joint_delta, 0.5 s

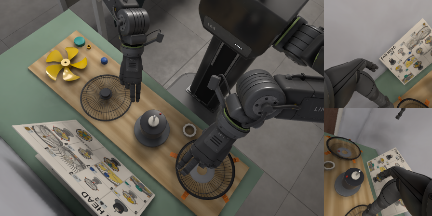R joints 94 55 -89 126 75 -61 35, 458 -104 246, 0 0 -100, 75 66 0, 81, tips 13 -11 103, 20 89 104, 5 90 105, -8 34 56, -18 33 50. L joints 138 41 -118 102 94 -68 58, 544 166 404, 0 0 -100, -100 0 0, 81, tips 13 11 103, 20 -89 104, 5 -90 105, -9 -33 56, -18 -32 50. Torso joints 732. Base. Camera 721 147 947, -34 -18 -92, -66 74 10

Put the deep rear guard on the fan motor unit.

R473357477425502552428479t500515502i500483501m500485500r500500500l501500501 L455627495580484584326478t500485501i500517501m500515500r500500500l500500500 T498 B500500500
